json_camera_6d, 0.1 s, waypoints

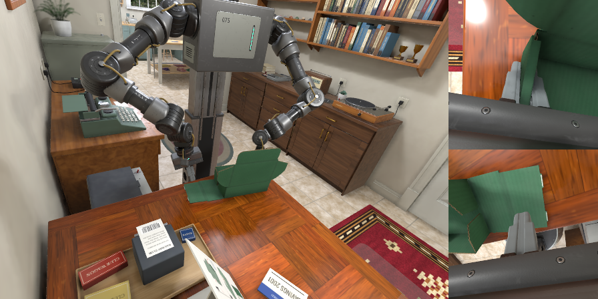R -131 113 910, 12 84 54, -93 29 -24, 0. L 185 154 1039, 9 100 0, -93 9 -37, 9. Base. Camera 668, 13 -85 -52
{"right": {"position": [-0.131, 0.113, 0.910], "rotation": [0.353, 0.468, -0.811, -0.927, 0.290, -0.236], "gripper": 0.000}, "left": {"position": [0.185, 0.154, 1.039], "rotation": [0.367, -0.039, -0.929, -0.925, 0.086, -0.369], "gripper": 0.009}, "base": [0.000, 0.000, 0.000]}

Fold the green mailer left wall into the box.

{"right": {"position": [-0.130, 0.114, 0.910], "rotation": [0.358, 0.471, -0.806, -0.925, 0.293, -0.241], "gripper": 0.000}, "left": {"position": [0.184, 0.162, 1.046], "rotation": [0.362, -0.042, -0.931, -0.927, 0.087, -0.364], "gripper": 0.013}, "base": [0.000, 0.000, 0.001]}
